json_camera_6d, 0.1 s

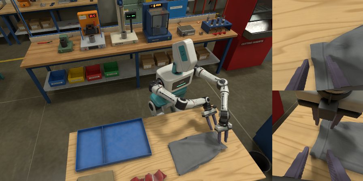R 700 334 1499, 30 95 -1, -93 29 -23, 47. L 735 434 1416, 14 93 34, -97 20 -14, 47. Base. Camera 1386, -4 -71 -70
{"right": {"position": [0.700, 0.334, 1.499], "rotation": [0.220, -0.083, -0.972, -0.927, 0.293, -0.235], "gripper": 0.047}, "left": {"position": [0.735, 0.434, 1.416], "rotation": [0.200, 0.312, -0.929, -0.970, 0.198, -0.143], "gripper": 0.047}, "base": [0.000, 0.000, 0.000]}

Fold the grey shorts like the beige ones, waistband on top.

{"right": {"position": [0.700, 0.337, 1.505], "rotation": [0.220, -0.082, -0.972, -0.927, 0.293, -0.235], "gripper": 0.047}, "left": {"position": [0.735, 0.439, 1.424], "rotation": [0.200, 0.312, -0.929, -0.970, 0.197, -0.143], "gripper": 0.047}, "base": [0.000, 0.000, 0.000]}
